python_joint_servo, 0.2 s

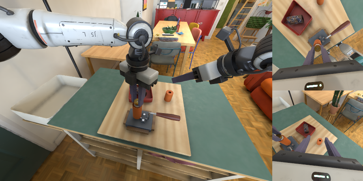R joints 97 65 -84 125 -105 61 36, 520 -182 240, 62 33 -71, 48 -88 0, 66. L joints 110 14 -99 93 -71 85 38, 428 12 178, 0 0 -100, -62 -78 0, 27. Torso joints 310. Base. Camera 152 4 504, 72 3 -69, 5 -100 0
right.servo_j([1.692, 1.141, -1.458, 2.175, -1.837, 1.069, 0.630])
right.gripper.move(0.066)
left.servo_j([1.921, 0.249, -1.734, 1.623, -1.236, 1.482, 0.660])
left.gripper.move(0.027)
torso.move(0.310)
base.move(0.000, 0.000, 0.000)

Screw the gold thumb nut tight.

left.servo_j([1.877, 0.255, -1.681, 1.622, -1.277, 1.524, 0.167])
left.gripper.move(0.017)
